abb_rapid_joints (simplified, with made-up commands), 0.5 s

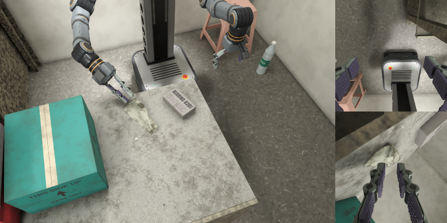R joints 9 44 85 89 -50 -5, 623 -351 827, 72 50 -48, -9 75 65, 21. L joints 45 -16 70 -13 -115 6, 596 96 829, 0 0 -100, 0 -100 0, 106. Torso joints 606. Camera 1212 -388 1590, -52 18 -84, 32 95 1
T_ROB_R: MoveAbsJ [9.5,44.5,85.5,88.6,-50.3,-4.9], v10, fine, tool0;
T_ROB_R: g_MoveTo 21.0;
T_ROB_L: MoveAbsJ [44.7,-16.0,70.1,-12.5,-115.3,6.0], v10, fine, tool0;
T_ROB_L: g_MoveTo 106.0;
Set_torso [606.5];

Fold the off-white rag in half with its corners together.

T_ROB_R: MoveAbsJ [21.7,38.2,62.6,105.2,-67.3,-19.2], v200, fine, tool0;
T_ROB_L: MoveAbsJ [44.7,-16.0,70.2,-12.6,-115.4,5.9], v10, fine, tool0;
